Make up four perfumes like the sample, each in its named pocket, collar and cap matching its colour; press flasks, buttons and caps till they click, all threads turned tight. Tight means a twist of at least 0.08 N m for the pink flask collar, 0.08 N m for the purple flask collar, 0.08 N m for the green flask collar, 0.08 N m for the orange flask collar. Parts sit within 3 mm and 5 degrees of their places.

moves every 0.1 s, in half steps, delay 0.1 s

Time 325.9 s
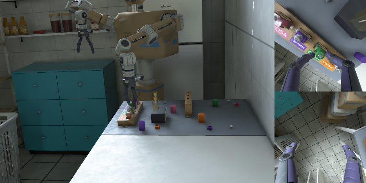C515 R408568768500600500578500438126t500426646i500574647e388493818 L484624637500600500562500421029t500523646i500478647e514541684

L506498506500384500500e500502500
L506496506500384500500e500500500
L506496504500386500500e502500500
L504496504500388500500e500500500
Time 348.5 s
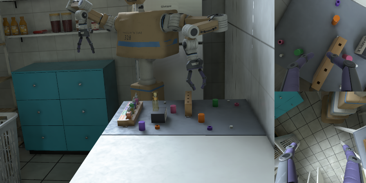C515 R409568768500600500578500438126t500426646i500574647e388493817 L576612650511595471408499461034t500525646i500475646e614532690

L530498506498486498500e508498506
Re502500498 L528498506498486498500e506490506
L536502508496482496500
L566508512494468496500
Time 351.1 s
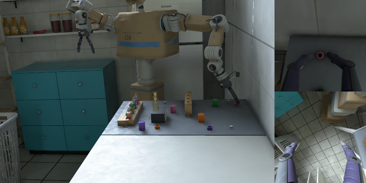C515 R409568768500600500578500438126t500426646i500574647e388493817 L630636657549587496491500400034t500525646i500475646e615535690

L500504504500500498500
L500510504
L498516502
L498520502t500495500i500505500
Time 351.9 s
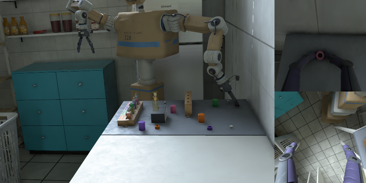C515 R409568768500600500578500438126t500426646i500574647e388493817 L630641657550586496491500400024t500521646i500480646e612537688

Lt500495500i500505500
L500500504t500498499i500503499
Lt500493497i500510496
Lt500488495i500517493
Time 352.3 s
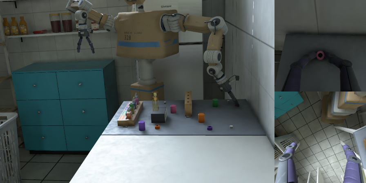C515 R409568768500600500578500438126t500426646i500574647e389493817 L630641657550586495491500400021t500520646i500482647e612537688

Lt500486495i500518493
hold
L498496504
L496478504500494500500
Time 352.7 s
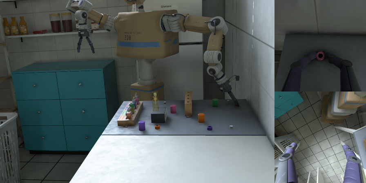C515 R409568768500600500578500438126t500426646i500574647e389493817 L630641657550586495491500400018t500518646i500484646e612537688

L490458504500486500500t500489496i500514494
L470446504500476500500t500493498i500509497
L452446506500468500500t500492497i500511496
L446456506502468500500t500491497i500513495
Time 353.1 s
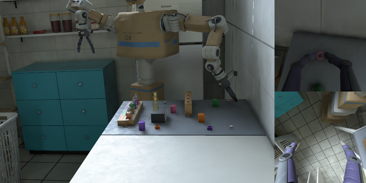C515 R409568768500600500578500438126t500426646i500574647e389493817 L626633657550587501503499400019t500518646i500483646e613536688

L450470508502474500500t500489496i500515494e470500470
L454478508502478500500t500488495i500517493e468492468
Re502500498 L454476506500478500500t500489496i500515494e456470462
L436470506500472498500t500491497i500513496e442460452
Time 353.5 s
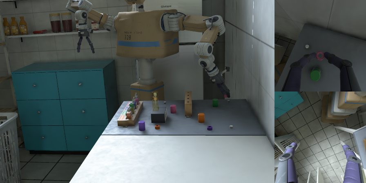C515 R409568768500600500578500438126t500426646i500574647e388492817 L615628659548587511522500402018t500518645i500483646e608535683

L418462508500462498500t500492497i500511496e428456450
L404464512502458498500t500491497i500513495e422462452
L400472514502460500500t500490496i500516494e426476462
L398474514502462500500t500488496i500518493e428484468
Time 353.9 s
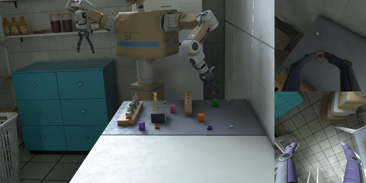C515 R408568768500600500578500438126t500426646i500574647e388492817 L598622660545586522545499411018t500518646i500483646e595527674

L396476514502460502500t500488495e424484472
L394480514502460502500e426488476
L392484514500460502500e432496482
L390484516500460502500e432498486
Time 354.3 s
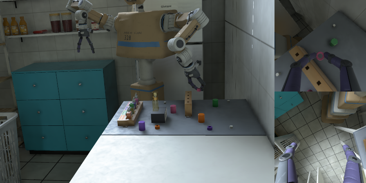C515 R409568768500600500578500438126t500426646i500574647e389493817 L576617663537587534569499427018t500517645i500483646e581523669

L392484516502460502500e432494488
L392484516502460502500e436498490
L392488516502460502500e436498494
L394492516500462502500e440500498
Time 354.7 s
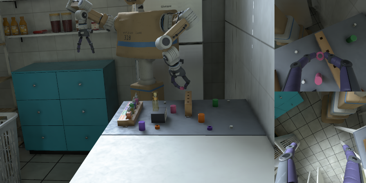C515 R408568768500600500578500438126t500426646i500574647e389492817 L553614665526586543586499450018t500517645i500483646e568522667

L394490514500462502500
L396492514500460502500
L396492514500460502500
L402494516500460502500e464510502
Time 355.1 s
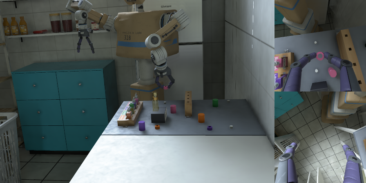C515 R408568768500600500578500438126t500426646i500574647e389492818 L531613668513587548597499476018t500517645i500483646e557523666

L402496516500460502500e464506504
L406496514500462502500
L408498514500460504500
L414500512500460504500
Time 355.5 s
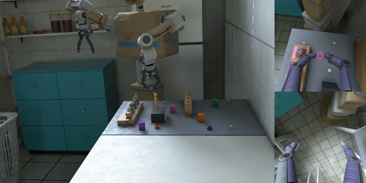C515 R408568768500600500578500438126t500426646i500574647e389493818 L510612671499587550600499504018t500517645i500483646e550524667

L424502510500462502500
L434504510500460502500
L446508510498462502500
L468514508498472502500
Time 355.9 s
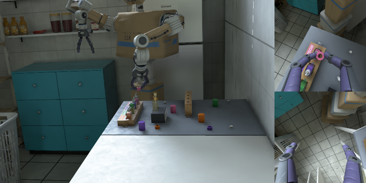C515 R408568768500600500578500438126t500426646i500574647e389493818 L494613673485586548595499532018t500517645i500483646e548529667

L488518504500482502500
L498512502t500490497i500516494
Lt500495498i500510496
Lt500496499i500508498
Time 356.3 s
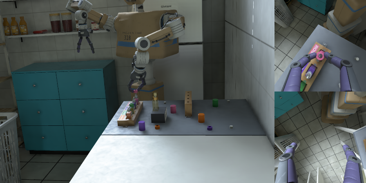C515 R408568768500600500578500438126t500426646i500574647e389493818 L490617673479586546591500542018t500518646i500483646e550534667

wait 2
Lt500494498i500508497
L504498502
hold
L504498504
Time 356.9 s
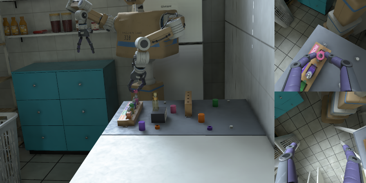C515 R408568768500600500578500438126t500426646i500574647e389493818 L490617673479586546591500542019t500519646i500483646e550534667

hold
hold
L502498502
L500506502508500504500
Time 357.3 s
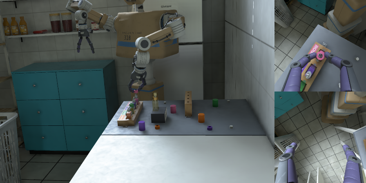C515 R408568768500600500578500438126t500426646i500574647e389493818 L491617673479586546591500542019t500519646i500483646e550534667

L500512504514500508500
L502508504512500506500
hold
L502498504
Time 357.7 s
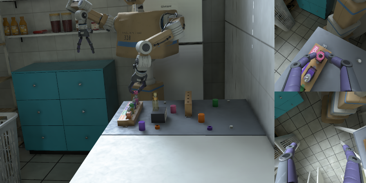C515 R408568768500600500578500438126t500426646i500574647e389493818 L491619673476582552591500542019t500519646i500483646e549536667

hold
hold
hold
L502504502498500502500
L502510502496500504500
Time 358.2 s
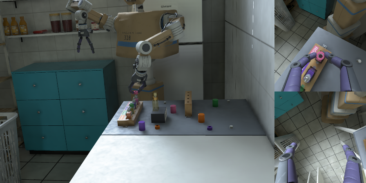C515 R408568768500600500578500438126t500426646i500574647e389493818 L491619673476582552591500542019t500519646i500483646e549536667

L502512504496500504500
L502512504
L502510502
L502508502
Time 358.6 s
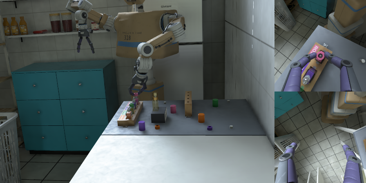C515 R408568768500600500578500438126t500426646i500574647e389493818 L491622674474583550591503542019t500519646i500483646e551538667

L502506502
hold
L502500502
Lt500493498i500510497
Lt500492497i500512496
Lt500490497i500514495
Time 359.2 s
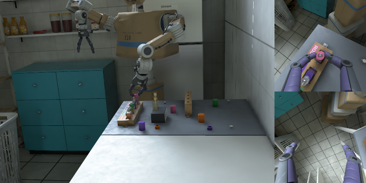C515 R408568768500600500578500438126t500426646i500574647e389493818 L491623674474582550591503542019t500518646i500483646e550539667

Lt500492497i500511496
Lt500498499i500504499
L502498502t500501500i500499500
Lt500503500i500496500
Lt500505500i500495500
Lt500507500i500493500
Lt500504500i500495500
hold
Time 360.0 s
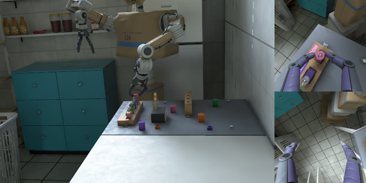C515 R408568768500600500578500438126t500426646i500574647e389493818 L491623673474583550591503542032t500525646i500477646e550539667

hold
hold
L500496504488500494500t500498500i500503500
L500494506478498488500t500495499i500508498
L500494506472498484500t500499500i500502500
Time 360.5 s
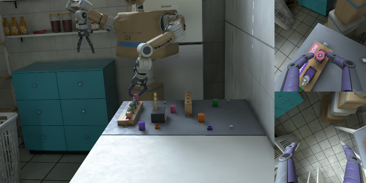C515 R408568768500600500578500438126t500426646i500574647e389493818 L490623673476586546591503542032t500525646i500476646e551539667

L500494506470498484500i500498501e484476498
L498494506470500484500t500502501i500496501
L500494506470500484500
L500496506470500484500
